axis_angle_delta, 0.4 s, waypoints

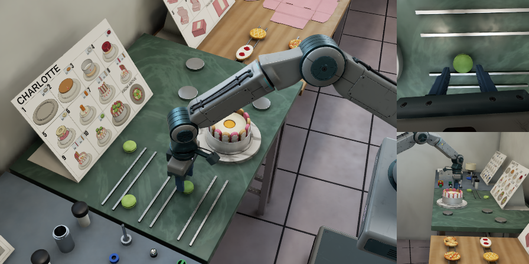R 653 225 43, 0 0 -100, -1 100 0, 48. Base. Camera 312 899 1065, 27 -62 -74, -92 -40 -1

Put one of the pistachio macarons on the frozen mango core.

position: 0.0 0.0 -2.8; rotation: 0.33 0.92 -0.19 0.1
base: 0.0 0.0 0.0
